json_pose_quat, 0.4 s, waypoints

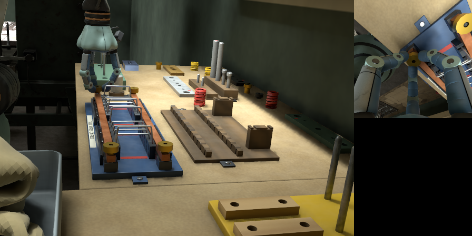R 236 -18 59, 0 1 -100, 33 -94 0, 18, tips 0 -17 146, 16 9 146, -14 8 146. Base. Camera 171 -1050 304, 25 92 -30, 97 -24 7
{"arm": {"position": [0.236, -0.018, 0.059], "rotation": [0.003, -0.986, -0.169, -0.002], "gripper": 0.018, "thumb": [0.000, -0.017, 0.146], "index": [0.016, 0.009, 0.146], "middle": [-0.014, 0.008, 0.146]}, "base": [0.000, 0.000, 0.000]}

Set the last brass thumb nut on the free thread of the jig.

{"arm": {"position": [0.238, -0.018, 0.058], "rotation": [0.003, -0.966, 0.259, -0.001], "gripper": 0.003, "thumb": [0.001, -0.001, 0.138], "index": [-0.006, -0.002, 0.133], "middle": [0.007, -0.002, 0.133]}}
